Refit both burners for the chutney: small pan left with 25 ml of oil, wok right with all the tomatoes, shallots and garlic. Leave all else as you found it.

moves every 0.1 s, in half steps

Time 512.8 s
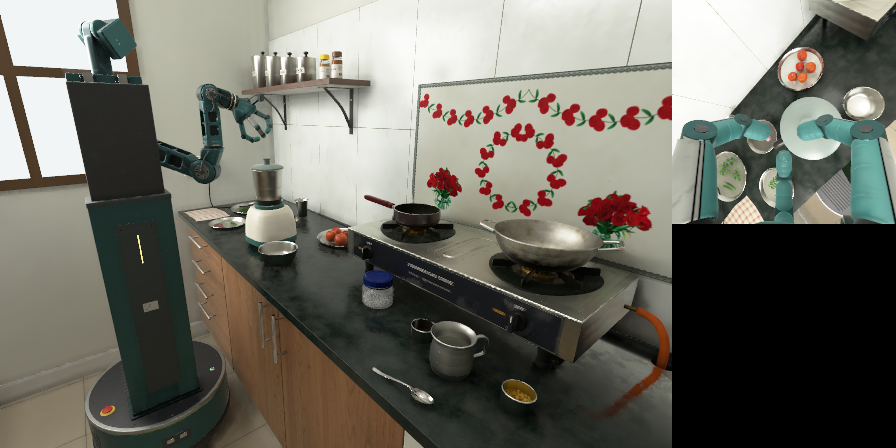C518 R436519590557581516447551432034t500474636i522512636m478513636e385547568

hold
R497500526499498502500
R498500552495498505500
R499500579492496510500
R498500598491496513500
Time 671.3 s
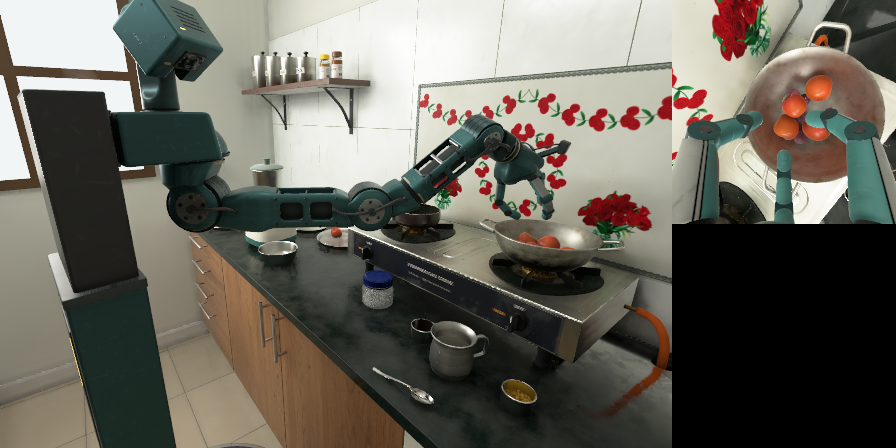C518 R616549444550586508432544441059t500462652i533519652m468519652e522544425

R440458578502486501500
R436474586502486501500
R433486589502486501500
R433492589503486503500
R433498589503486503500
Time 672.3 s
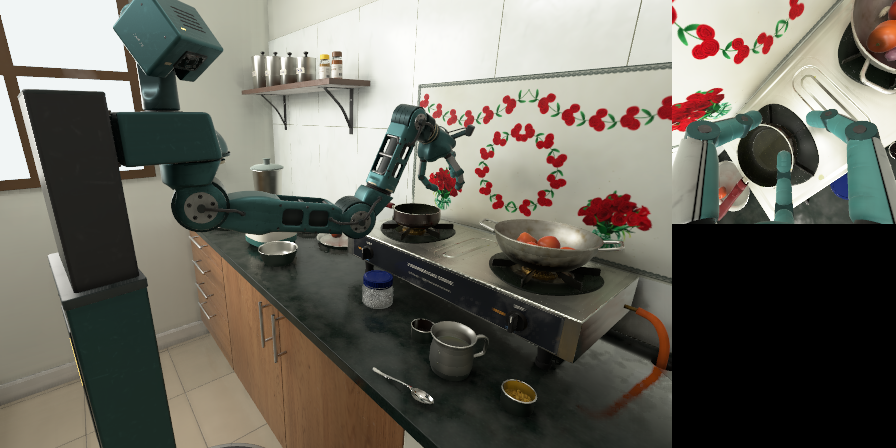C518 R581544491544586524448546428060t500462652i533519652m467519652e515558450

R434500586502486501500
R433500589502486501500
R433500589502486501500
R433500589502486501500
R434500586502486501500
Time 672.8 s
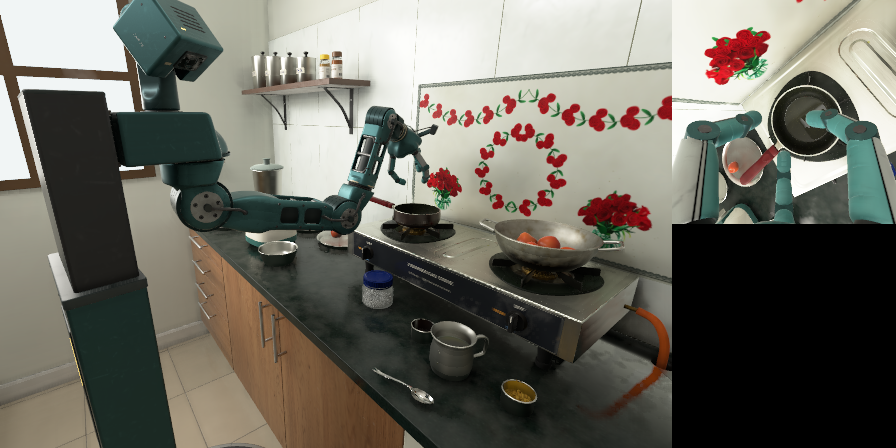C518 R563544515540586531458548423060t500462652i533519652m467519652e507561465

R434500586504486501500
R435500588504486501500
R433500589502486501500
R433500589502486499500
R432500587502488499500
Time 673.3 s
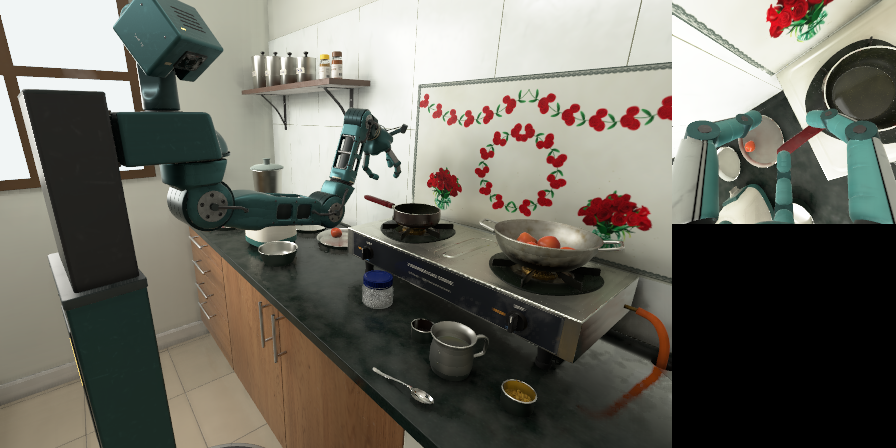C518 R545544538536585538467549419060t500462652i533519652m467519652e497561478

R434506586504486501500
R436512586504486501500
R436526584502486501500
R437538581504484501500
R442552576504484501500
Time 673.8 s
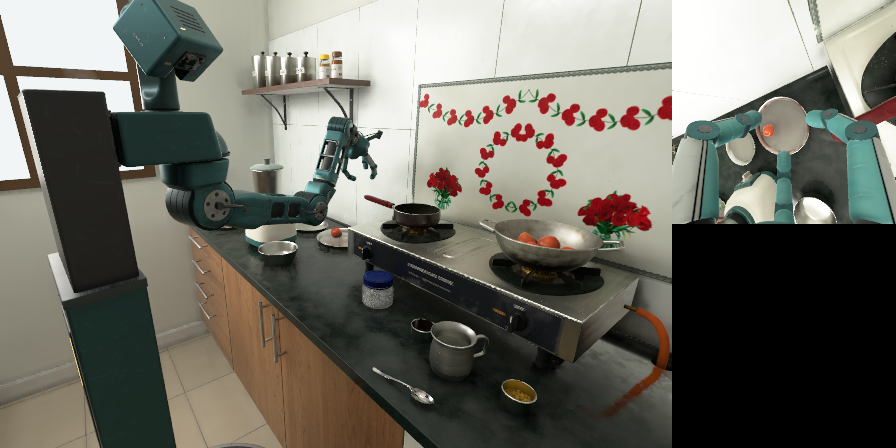C518 R527550561529585545478551417060t500462652i533519652m467519652e485563488

R449566570504486501500
R453576563504486501500
R457584555502486501500
R462588550504486499500
R464592549504486499500
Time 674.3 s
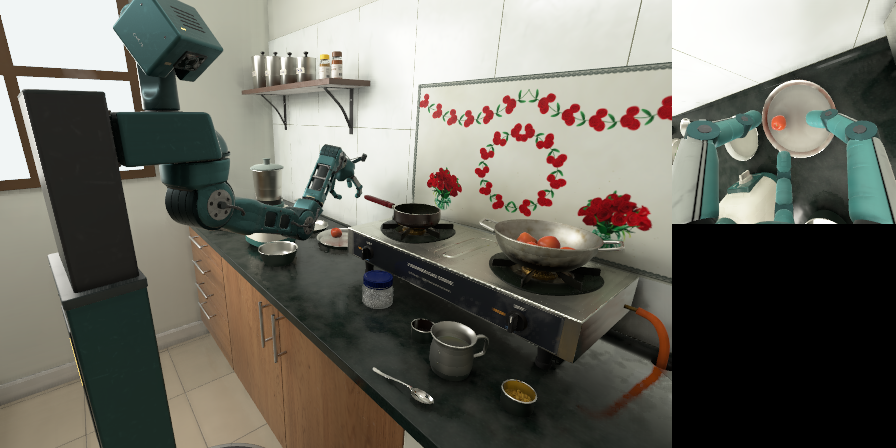C518 R515572577523583550489553416060t500462652i533519652m467519652e476574489

R464592549504486501500
R464590549502486501500
R465588545502488501500
R468580542504488501500
R474566534504490501500
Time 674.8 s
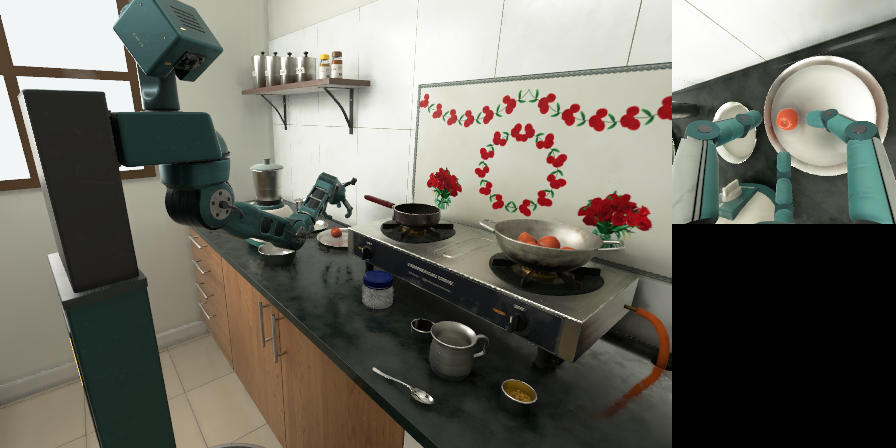C518 R506595590516582554498555417060t500462652i533519652m467519652e470582488

R480550526502492499500
R486534516
R492520510502498499500
R495512505
hold
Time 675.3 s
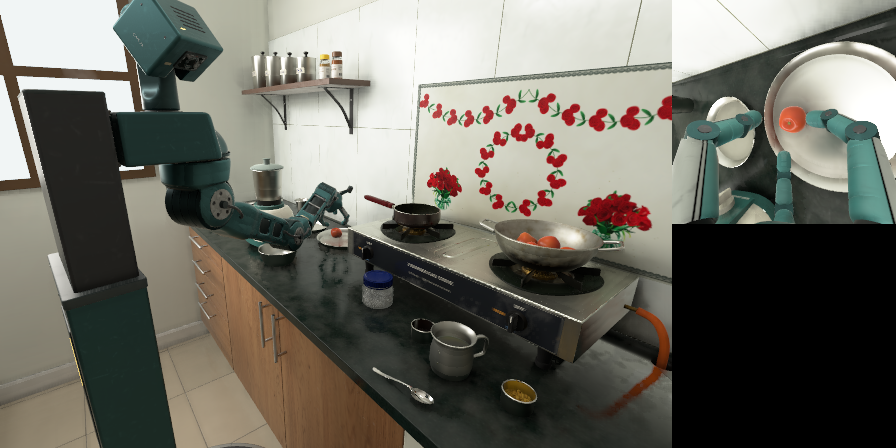C518 R503602593514582556501556417060t500462652i533519652m467519652e468582489

hold
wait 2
R501518504
R503538510
R504550514
R504548515500498500500
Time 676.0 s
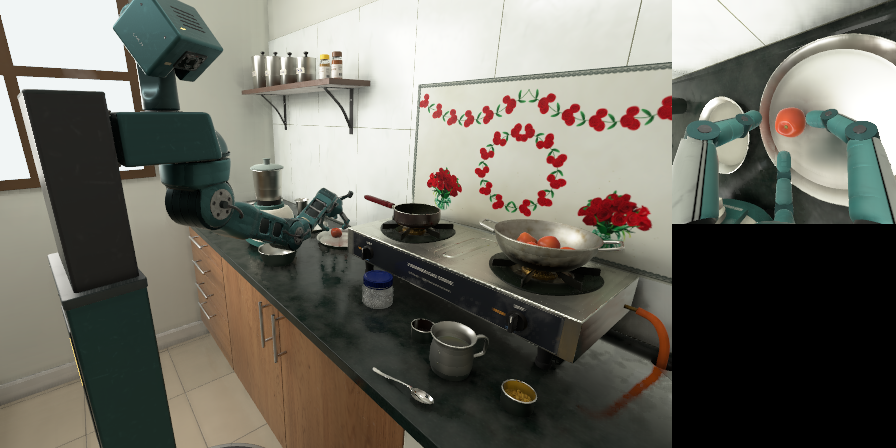C518 R503609595514582556501556417060t500462652i533519652m467519652e468582489

R503542512
R504532507
R504520505
R501512504
hold
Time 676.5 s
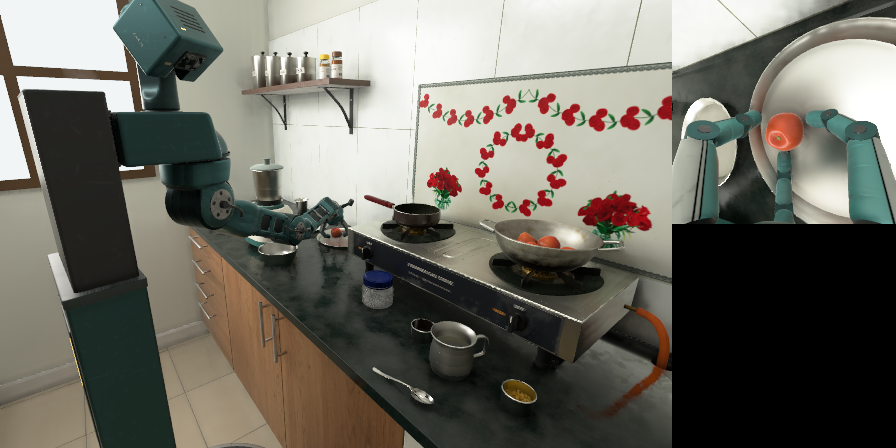C518 R504616597514582556501556417060t500462652i533519652m467519652e468579491

Rm499500501
R500502500
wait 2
R501504502t500505500i496498500m504498500
hold
R501506502
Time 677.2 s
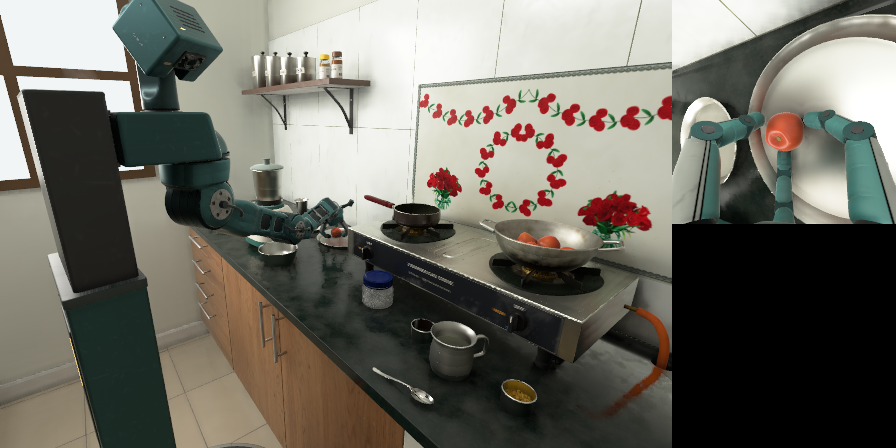C518 R504617597514582556501556417052t500466652i530517652m471517652e469578491

R501504504t500505500i496498500m503498500
Ri496498500m503498500
Rt500505500m503498501
Rt500505500i501500500m499501501
Rt500502500
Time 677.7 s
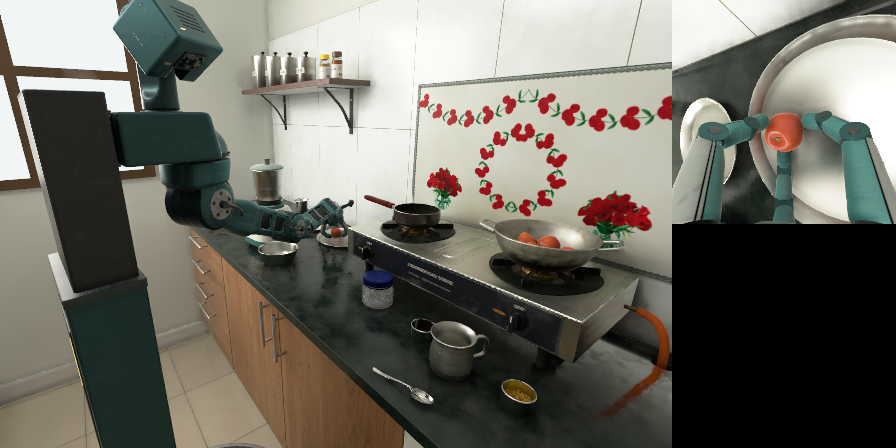C518 R504617598514582556501556417045t500471653i528516652m474515652e469577491

Rt500503498i494497498m505497498
Rt500507497i488493496m511494496
Rt500510496i485491495m515492494
hold
R499486496
